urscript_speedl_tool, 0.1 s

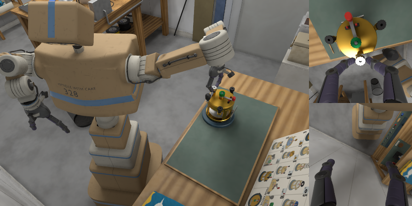R -484 714 543, 0 100 0, 99 0 -16, 126, tips 0 -74 146, 0 74 147. L 229 792 808, 0 100 0, -72 0 -69, 25, tips 0 21 145, 0 -20 146. Base. Camera 999, -6 74 67, 100 8 0

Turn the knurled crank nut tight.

speedl(in_tool([0.000, 0.000, 0.000, 0.00, 0.00, 0.00]), a=5) # right
rq_move(0) # right
set_thumb([0.000, 0.000, 0.000]) # right
set_index([0.000, 0.000, 0.000]) # right
speedl(in_tool([0.000, 0.000, 0.000, -0.02, 0.03, -2.10]), a=5) # left
rq_move(203) # left
set_thumb([0.000, 0.000, 0.000]) # left
set_index([0.000, 0.000, 0.000]) # left
set_base([0.000, 0.000, 0.00])
